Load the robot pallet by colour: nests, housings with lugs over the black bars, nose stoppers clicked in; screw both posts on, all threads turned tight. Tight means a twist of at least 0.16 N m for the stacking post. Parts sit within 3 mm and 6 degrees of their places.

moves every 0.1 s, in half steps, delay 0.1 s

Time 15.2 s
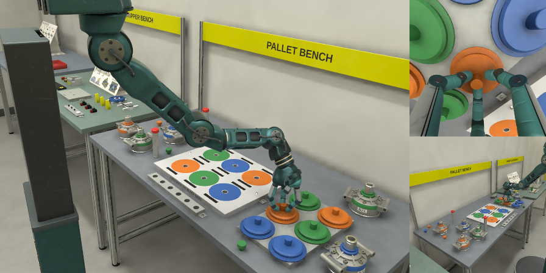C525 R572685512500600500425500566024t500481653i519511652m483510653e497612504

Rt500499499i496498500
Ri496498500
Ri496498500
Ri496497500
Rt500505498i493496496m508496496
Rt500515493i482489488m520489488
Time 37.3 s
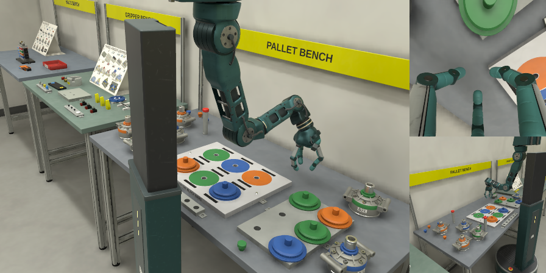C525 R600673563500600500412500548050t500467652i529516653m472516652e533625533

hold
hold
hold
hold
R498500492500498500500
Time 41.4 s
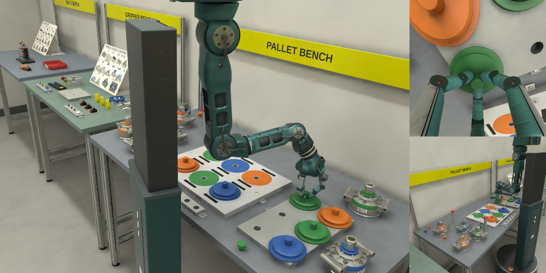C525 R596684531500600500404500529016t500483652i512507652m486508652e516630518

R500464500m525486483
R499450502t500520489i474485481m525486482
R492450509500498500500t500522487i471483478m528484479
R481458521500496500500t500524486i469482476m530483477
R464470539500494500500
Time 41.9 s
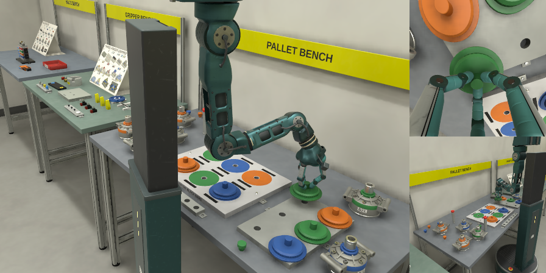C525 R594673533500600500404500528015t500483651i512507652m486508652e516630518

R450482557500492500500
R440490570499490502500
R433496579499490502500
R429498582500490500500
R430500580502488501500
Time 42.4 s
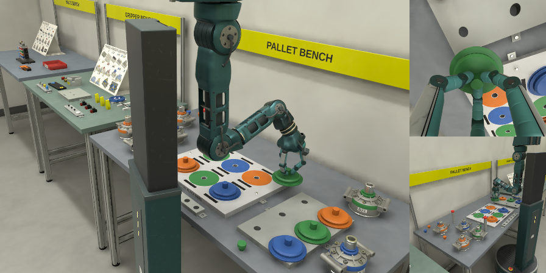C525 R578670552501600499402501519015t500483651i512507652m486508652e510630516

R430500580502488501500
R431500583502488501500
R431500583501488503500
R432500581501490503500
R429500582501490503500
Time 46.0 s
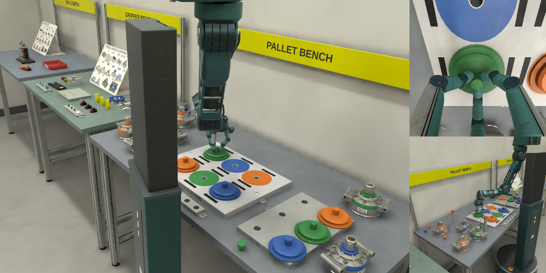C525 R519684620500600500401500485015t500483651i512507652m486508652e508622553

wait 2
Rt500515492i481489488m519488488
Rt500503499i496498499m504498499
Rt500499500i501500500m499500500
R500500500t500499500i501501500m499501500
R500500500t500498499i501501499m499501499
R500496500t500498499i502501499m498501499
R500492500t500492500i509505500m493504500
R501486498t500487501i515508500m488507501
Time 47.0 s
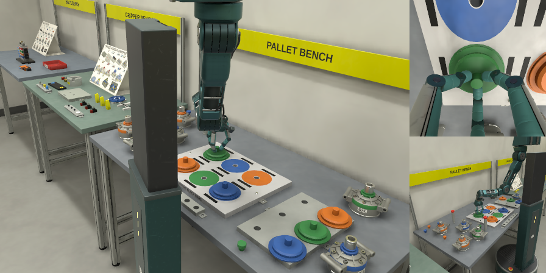C525 R519683621500600500401500485025t500478651i516509652m482510652e507622553

R504474493
R512462486500502500500i508505500
R528464467500506500500
R545476448500508500500
R560486430500510500500
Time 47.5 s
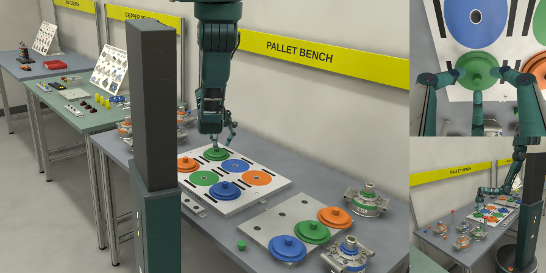C525 R525676614500600500401500489050t500467652i529517652m472516653e510624546

R568494419500512500500
R573498415498514499500
R573498415498514499500
R570498416498512499500
R570500416498512499500
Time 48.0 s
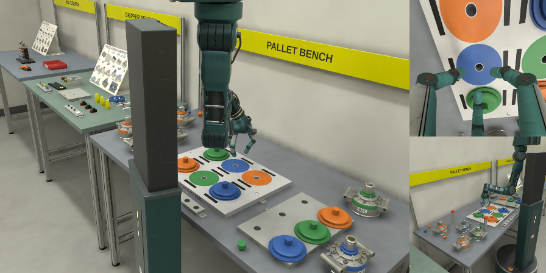C525 R544674591500600500400500501050t500467652i529517652m472516653e513629528

R572500417500514500500
R573498415500514500500
R570498416499512497500
R572500417499512497500
R572500417498514499500
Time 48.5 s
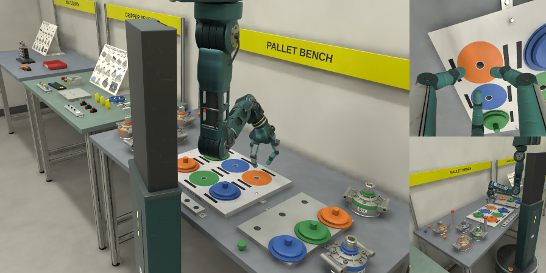C525 R564674568499600501401499513050t500467652i529517652m472516653e511630516

R573498415498514499500
R573498415499514497500
R573498415499514497500
R572498417498512499500
R575498416498512499500
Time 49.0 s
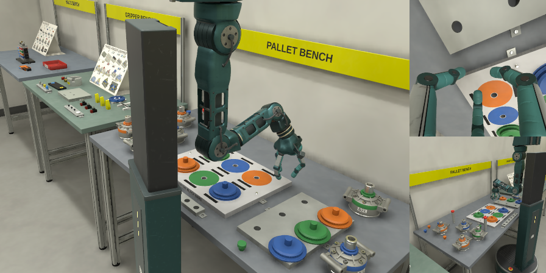C525 R581674547499600501403499525050t500467652i529517652m472516653e510630516

R575500416499514497500
R575500416499514497500
R575500416498512499500
R574500418498512499500
R569502422498512499500
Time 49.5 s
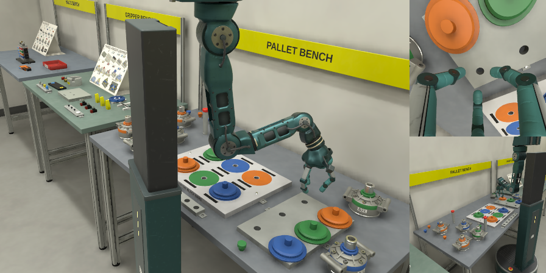C525 R601674524499600501407499536050t500467652i529517652m472516653e520629518

R560504430498512499500
R550504443498510499500
R538506457498506499500
R525508473498504499500
R513508485
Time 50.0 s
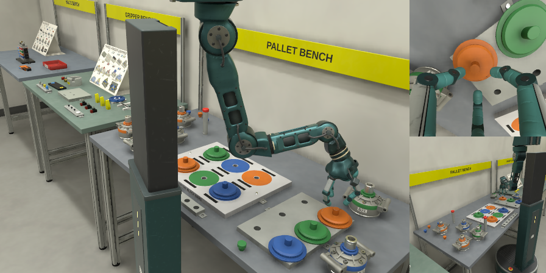C525 R615675508499600500410499544050t500467652i529517652m472516653e534626516

R506504494
hold
hold
R499506502t500502500i498499500m503498500
R497516501t500505500i496498500m505497500
R498524499
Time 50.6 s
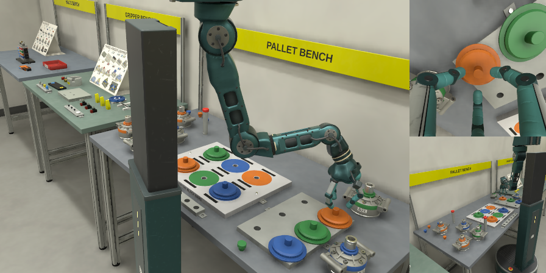C525 R616677507500600500410500545048t500468652i528516652m473516653e534626516

R500528500t500505500i496498500m505497500
R500526500t500505500i496498500m505497500
R499522502t500505500i496498500m505497500
R500516500t500505500i496498500m505497499
R500510500t500505500i496498500m505497499
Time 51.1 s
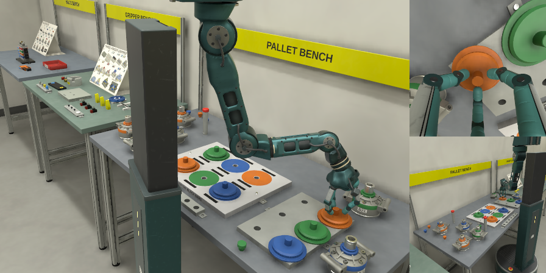C525 R615684507499600500410499545033t500476652i523513652m480512653e534626516

Rt500505500i496498500m505497500
Rt500505500i496498500
Rt500505500i496498500m504498500
Rt500505500i496498500m500500499
Rt500499500i496498500m500500499
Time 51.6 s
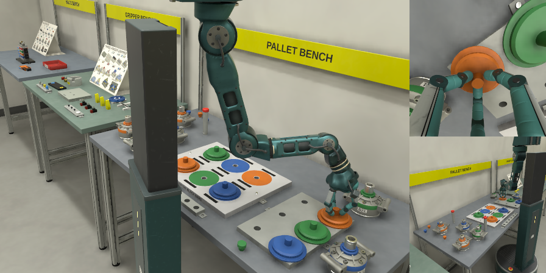C525 R615684507500600500410500545021t500482653i517510652m485509653e534626516

Ri496498500
Rt500506497i494497497m507496497
Rt500517493i483490490m519489490
Rt500521490i478487485m524486485
hold
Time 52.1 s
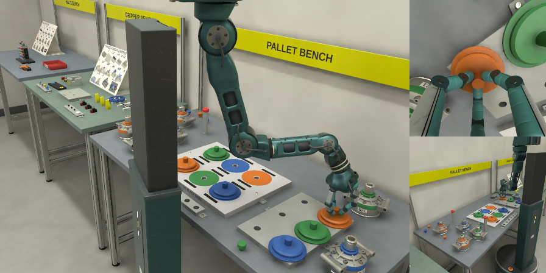C525 R615685507500600500410500545016t500484652i514508652m486508652e534626516

R500498500t500519490i478487485m523487485
R500490500t500520489i477487484m524487484
R500478500
R500462500t500521489i476486484m525486484
R499450502t500521488i476486483m525486483
R491450511t500524487i473485481m528484480
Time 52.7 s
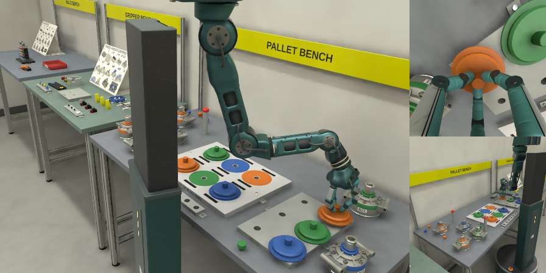C525 R615680507500600500410500545016t500484652i514508652m486508652e534626516

R480458523500498500500t500526485i471483478m531483477
R462472543500496500500m531483477
R445482561500492500500m530483477
R436490574500490500500t500526484m530483477
R430496580500492500500
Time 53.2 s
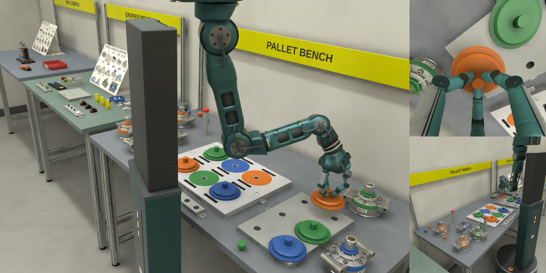C525 R608671516500600500409500541015t500484652i514508651m486508652e527628518

R428500583501492503500
R428500583501490503500
R428500583502490501500
R428500583502490501500
R428500583502490501500m531484477
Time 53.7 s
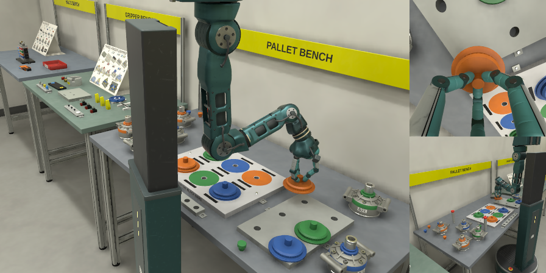C525 R586670540501600499405501533015t500484652i514508651m486508652e512630517

R428500583502492501500m531484477
R428504583501492503500m531484477
R429506582501490503500m531484477
R435508576502492501500m531484477
R445514565502492501500m531484477
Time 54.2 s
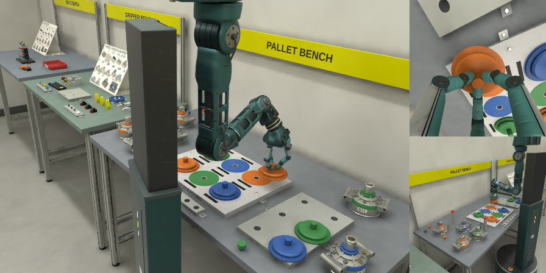C525 R569671560501600499403501525015t500484652i514508651m486508652e510630516

R458520550m531484477
R471526536501496503500m531484477
R485524519m531484477
R496516507m531485477
R500508500m531485477
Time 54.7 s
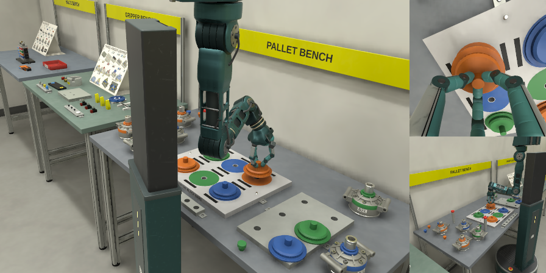C525 R558677572500600499402500521015t500484652i514508651m486508652e512630518

Ri471484478m531485477
Rm531485477
Rm531485477
Rm531485476
R501502498m531485476
R499504497m532485477
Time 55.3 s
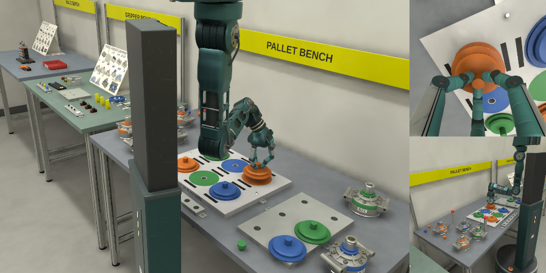C525 R559678572500600500402500521015t500484652i514508651m486508651e512630518

R498506499m531485477
R498508499m531485477
R500508500m532485477
R500510500t501526484i471484479m532485477
R500510500t501526484m532486477
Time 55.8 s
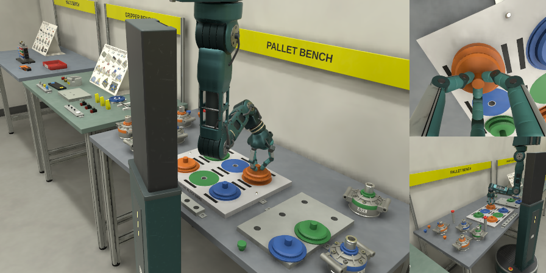C525 R558680572500600500402500520015t500484652i514508651m487508651e511630517

R500510500t501526484i471484479m532486477
R500510500t501526484i471484479m532486477
R500510500t501526484i471484479m532486477
R499510497t501526484i471484479m532486477
R498508499t501526484i471484479m532486477
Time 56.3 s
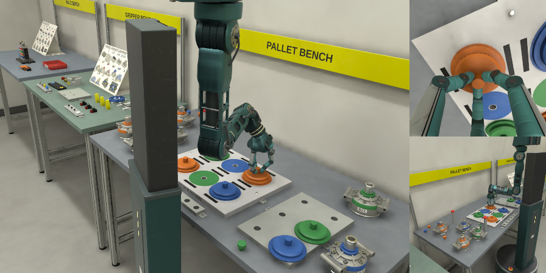C525 R558683572500600500402500521015t500484652i514508651m487508651e511630517

R500506500t501526484i471484479m532486477
R500502500t501526484i471484479m532486477
Rt501526484i471484479m532486477
Rt501526484i471484479m532486477
Rt501521488i476487484m526488483
Rt500508496i490495495m511495495
Rt500499500i500500501m500500501
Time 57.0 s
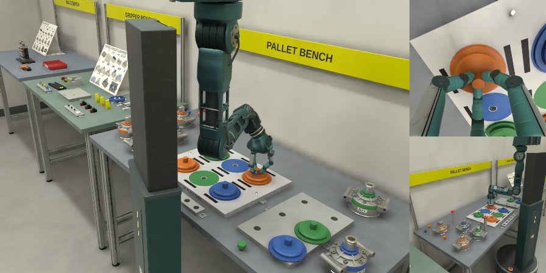C525 R558684572500600500402500521016t500484652i514508652m486508652e511630517

R500500500t500499500i501501500m499501500
Rt500499500i501501500m499501500
R502500501t500499499i502501499m499501499
R500494500t500495499i504502499m496502499
R502476497t500488500i510506500m489506500
R504460489500502500500t500486501i512507501m488507501
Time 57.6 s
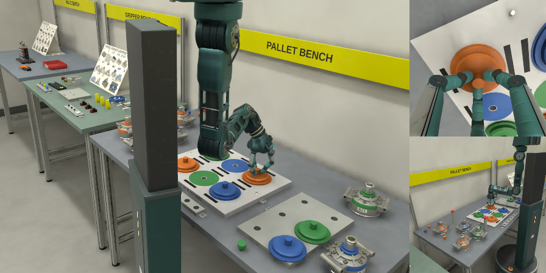C525 R558684572500600500402500521022t500481652i518510652m484509652e511630517

R510460469500506500500i509505501
R519470449500508500500
R528482429500512500500
R535490414498516499500m499501500
R537494406498516499500
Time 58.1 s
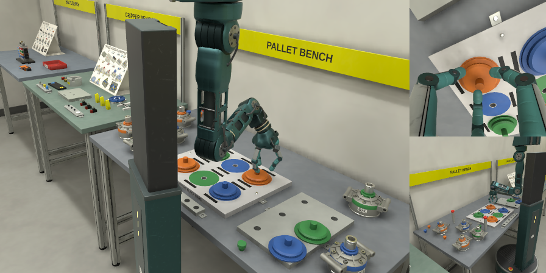C525 R563675559500600500404500528049t500467653i528516652m472516653e507629512

R536498403498516499500
R536498403498518499500
R539498402498518499500
R539498402498518499500
R540498403498518499500
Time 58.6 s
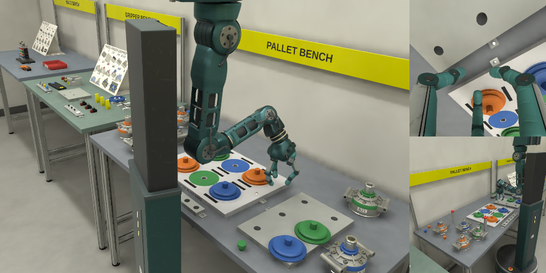C525 R573674533499600500410499543050t500467653i528516652m471517653e500629512

R540498403498516499500
R539500402498516499500
R538500404498518499500
R539500405498518499500
R536502412498516499500
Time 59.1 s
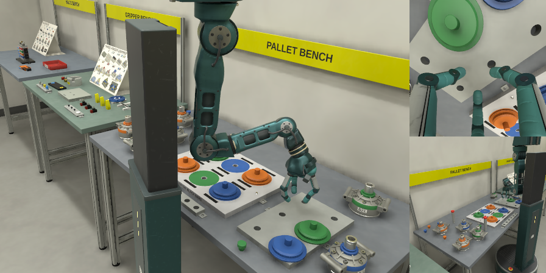C525 R584674507499600501418499558050t500467653i528516652m471517653e506630517

R532504422498512499500
R526506437498510499500
R520506452498508499500
R512506470498506499500
R505508482498504499500
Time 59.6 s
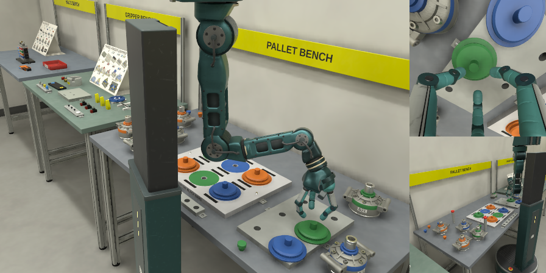C525 R591675489500600501425499566050t500467653i528516652m471517653e515630515

hold
hold
hold
R502508501t500506500i496498500m505497500
R502516501
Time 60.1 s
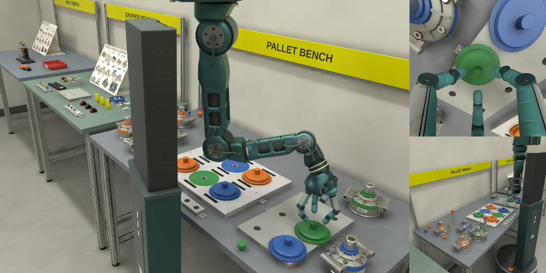C525 R591676487500600500425500567050t500467653i528516652m471517653e515630515

R500522500t500506500i496498500
R500528500t500506500i496497500m505497500
R500526500t500506500i496498500m505497500
R500522500t500506500i496498500
R500516500t500506500i496497500m505497500
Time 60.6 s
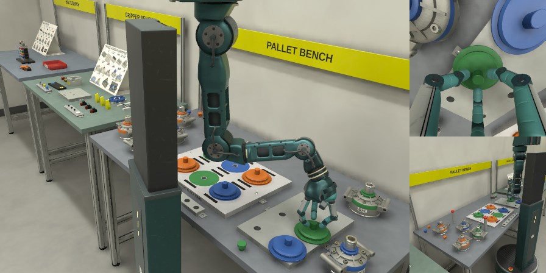C525 R591683488500600500425500566032t500477653i522513652m479512653e515630515

R500510500t500506500i496498500m505497500
R500504500t500506500i496497500m505497500
Rt500506500i496497500m505497500
Rt500500499i496497500m505497500
Rt500499499i495497500m501500499
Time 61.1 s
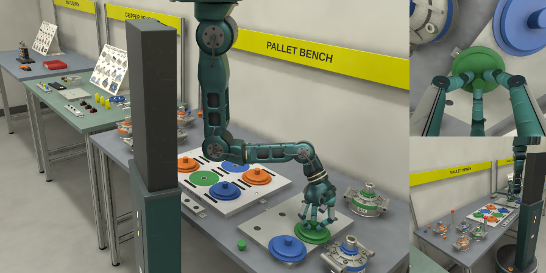C525 R591684487500600500425500566020t500484653i517510653m484509653e514630515

Rt500508496i493496496m508495495
Rt500519491i482489488m520488487
Rt500522489i478487484m525485483
Rt500520490m524486484
Ri478487486
hold
R500498500
R500490500
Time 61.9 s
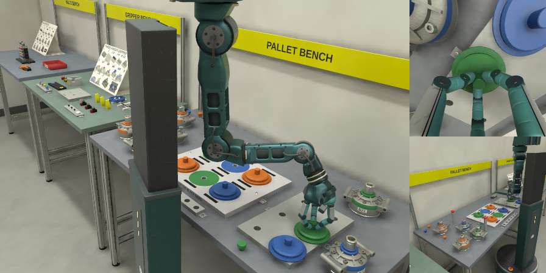C525 R591685488500600500425500566015t500486652i515509652m486508652e514630515

R500480500
R500464500
R498450503
R493446512500496500500t500520489i477486484m525485483
R488452525500492500500t500522487i474485481m528483480
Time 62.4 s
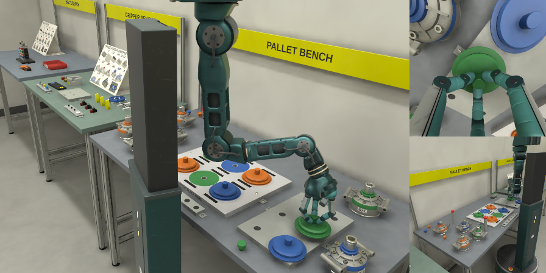C525 R591676488500600500425500566015t500486652i515509652m486508652e514630516

R478460547499486502500t500525485i471483479m530482477
R468468569500480500500t500526484i470483477m532481475
R459478585502474501500
R455486592502472501500
R452492594502470501500
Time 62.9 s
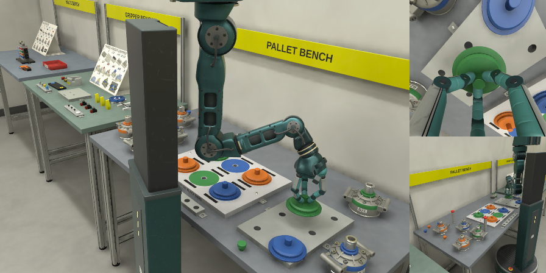C525 R584668502500600499416501554015t500486652i515509652m486508652e507630517

R450496593502470501500
R448496592502470501500
R447496590502470501500
R445498590502470501500
R441498589502470501500
